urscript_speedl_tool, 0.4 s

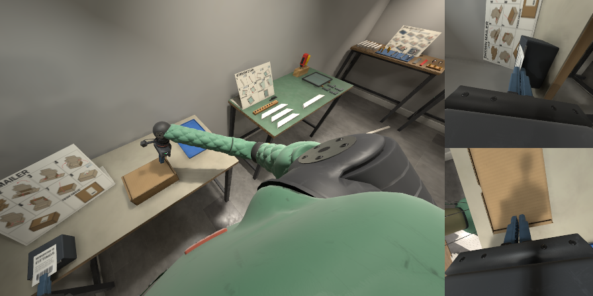R -341 706 462, -27 94 -21, -60 0 80, 4. L -683 766 -43, -59 7 80, 4 100 -6, 0. Base. Camera 845, 0 79 62, 100 0 0

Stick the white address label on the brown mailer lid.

speedl(in_tool([0.000, -0.005, -0.003, 0.00, 0.00, 0.00]), a=5) # right
rq_move(238) # right
speedl(in_tool([0.043, -0.142, -0.062, -0.10, 0.00, 0.00]), a=5) # left
rq_move(255) # left
set_base([0.000, 0.000, 0.000])
